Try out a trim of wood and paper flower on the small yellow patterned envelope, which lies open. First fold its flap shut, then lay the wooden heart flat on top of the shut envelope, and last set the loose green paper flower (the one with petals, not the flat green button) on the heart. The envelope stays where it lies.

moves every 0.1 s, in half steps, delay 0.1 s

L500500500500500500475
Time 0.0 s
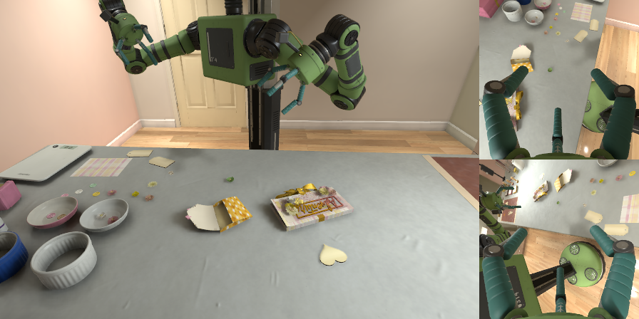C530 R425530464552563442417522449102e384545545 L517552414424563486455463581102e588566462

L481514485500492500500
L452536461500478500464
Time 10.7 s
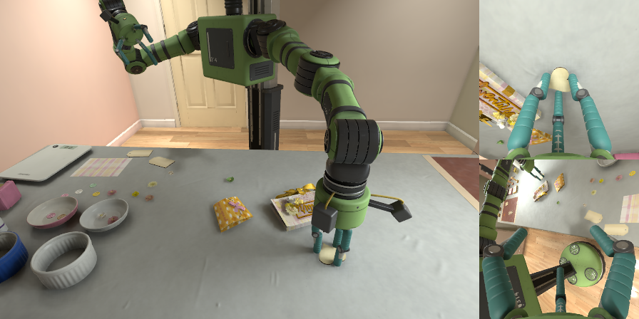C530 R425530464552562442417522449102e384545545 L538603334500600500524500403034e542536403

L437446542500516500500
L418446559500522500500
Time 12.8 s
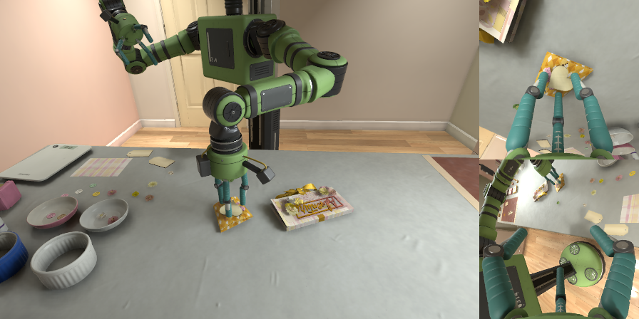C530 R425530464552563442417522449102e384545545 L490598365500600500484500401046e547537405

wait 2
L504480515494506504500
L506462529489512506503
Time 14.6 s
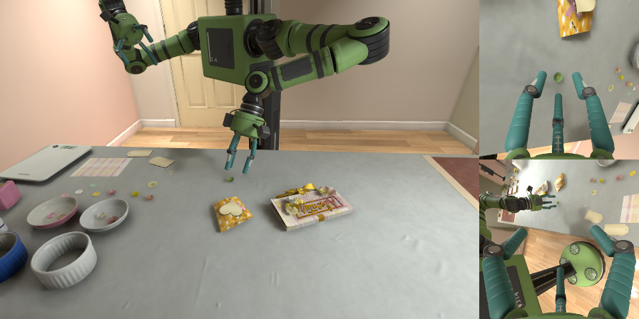C530 R425530464552563442417522449102e384545545 L492595401468587461445450433048e576522419

hold
hold
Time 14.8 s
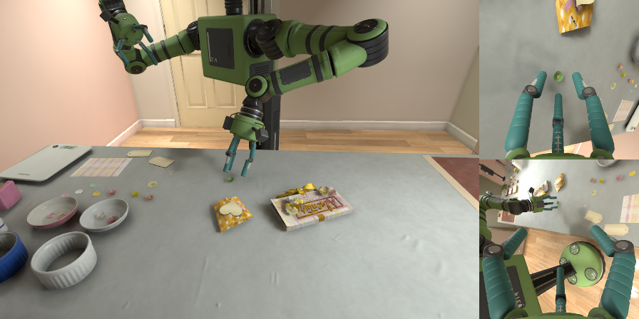C530 R425530464552563442417522449102e384545545 L491598402465585460444447436048e575523419

hold
L491508487
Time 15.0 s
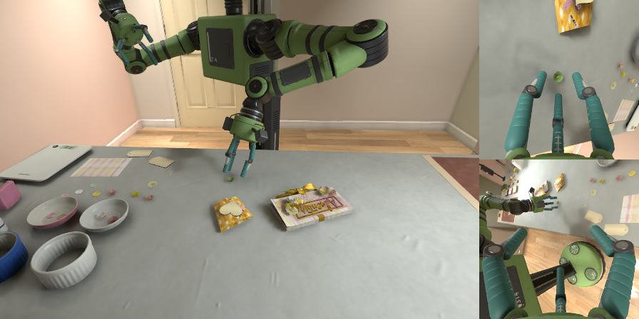C530 R425530464552563442417522449102e384545545 L491598402465585460444447437048e575523419

L480516476500500500493
L477518474
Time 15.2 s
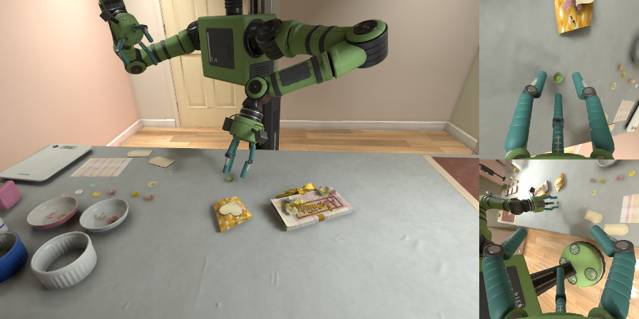C530 R425530464552563442417522449102e384545545 L490599401465585460444447436048e575523418

L482514481
hold
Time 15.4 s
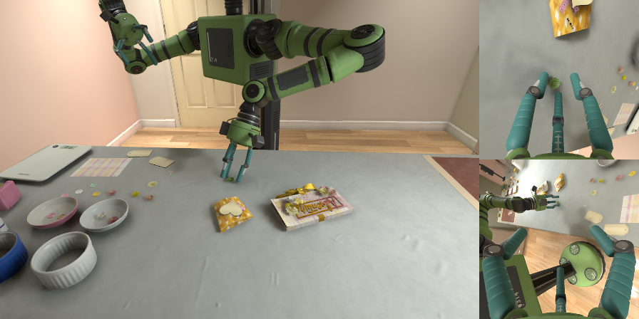C530 R425530464552563442417522449102e384545545 L488600398465585460444447436041e573525417

L496502494499500502480
hold
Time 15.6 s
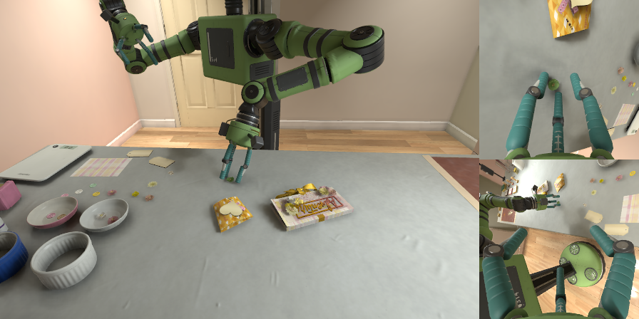C530 R425530465552563442417522449102e384545545 L488600398465585461444447436038e573526416

L499502497
hold
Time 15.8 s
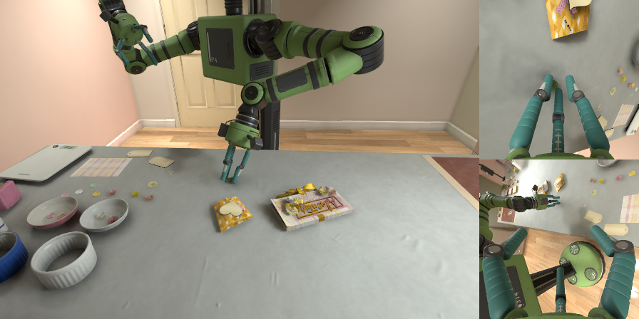C530 R425530464552563442417523449102e384545545 L487601397465585460444447436024e573526416

hold
hold
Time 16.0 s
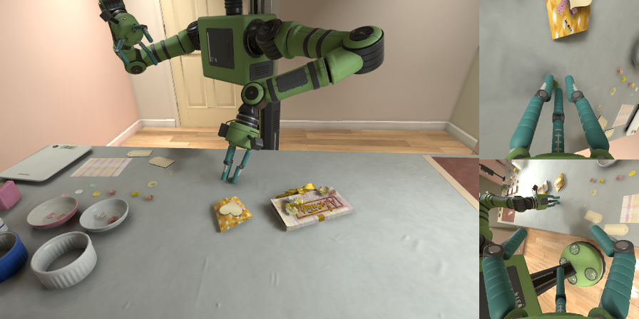C530 R425530464552563442417522449102e384545545 L488601397465585460444447437023e573526416

hold
L501470483503498499500
L503442460504494500500
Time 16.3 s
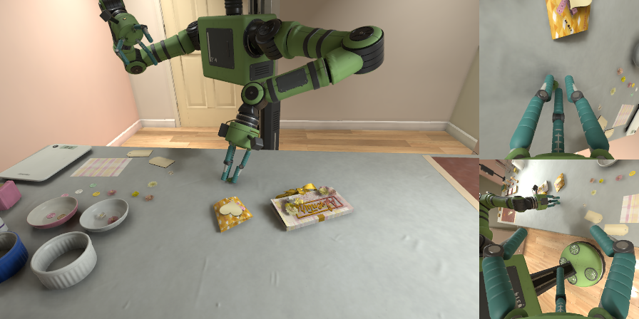C530 R425530464552563442417522449102e384545545 L488601397465585460444447437022e573526416

L503430425506490501500
L503440401508488501500
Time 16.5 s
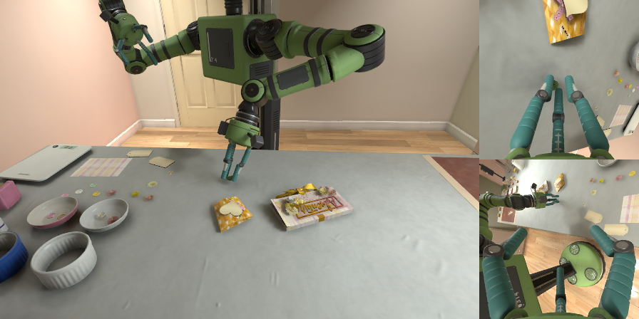C530 R425530464552563442417522449102e384545545 L488597395465585461445448435022e574524417

L504464379510486502500
L505488373510486502500
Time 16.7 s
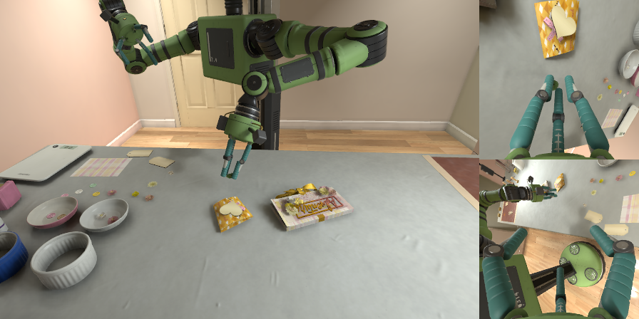C530 R425530464552562442417522449102e384545545 L489591387466586461447449432022e574523418

L507514389510488502500
L505528412507490503500
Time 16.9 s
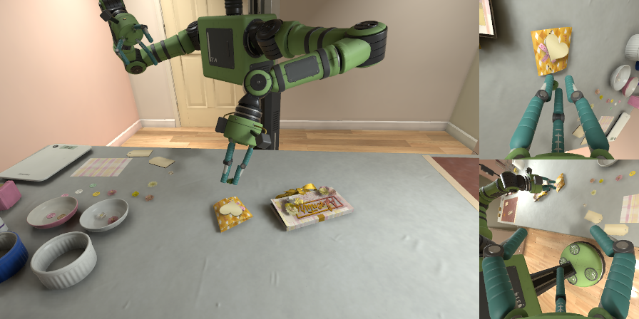C530 R425530464552562442417522449102e384545545 L489590376467587463450451428022e573524417

L503534444
L502532470502496501500
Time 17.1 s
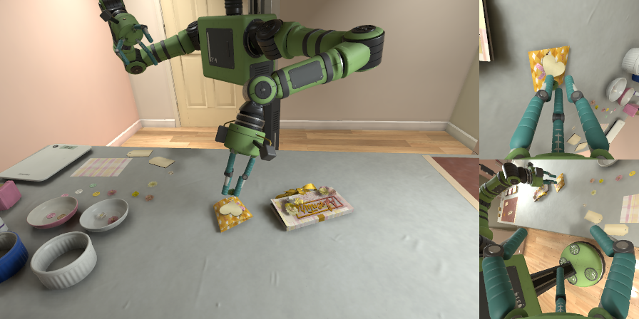C530 R425530464552563442417522449102e384545545 L490591368468588465453453426022e571525415

L500522489
hold
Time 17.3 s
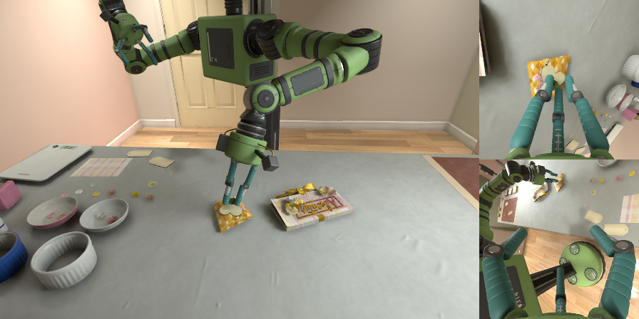C530 R425530464552563442417522449102e384545545 L490594365468588465454453425022e570527414

hold
L502500501
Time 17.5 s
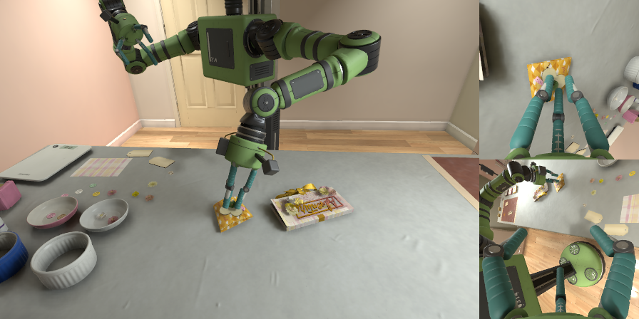C530 R425530464552563442417522449102e384545545 L490596364468588465454453424022e569528414

hold
hold
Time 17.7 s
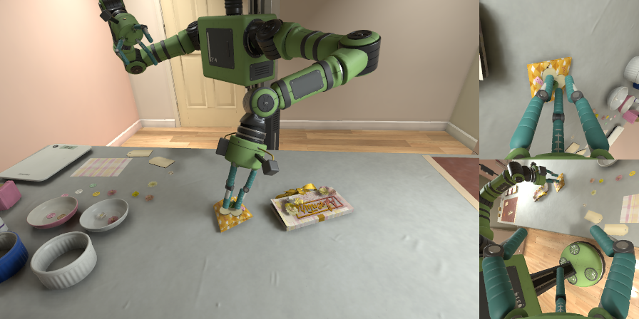C530 R425530464552563442417522449102e384545545 L490596364468588465454453424022e569528414

L500500500
L500500500500500500518
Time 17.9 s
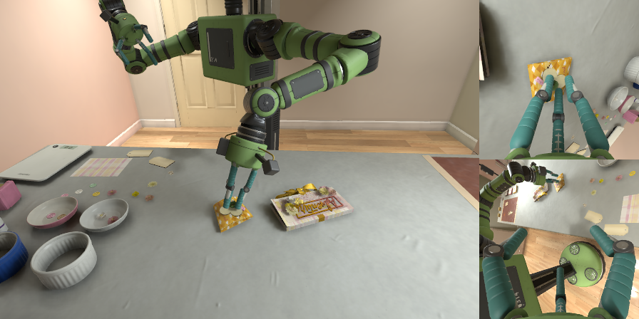C530 R425530464552563442417522449102e384545545 L490596364468588465454453424022e569527414

hold
hold
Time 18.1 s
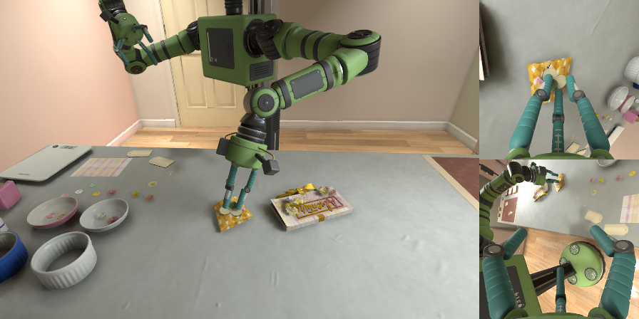C530 R425530464552563442417522449102e384545545 L490596364468588465454453424035e569527414

hold
L499492502500498500494
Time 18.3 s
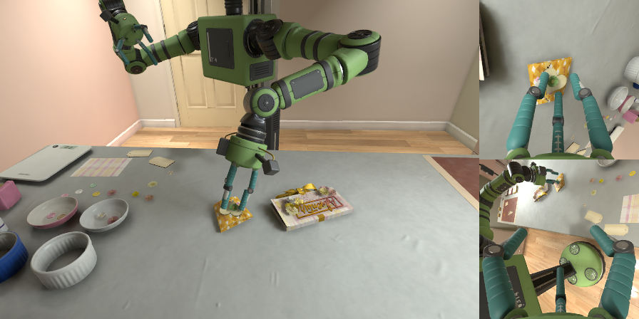C530 R425530464552563442417522449102e384545545 L490596364468588465454453424040e569527414

L500478504498498499500
L506452516495496498486
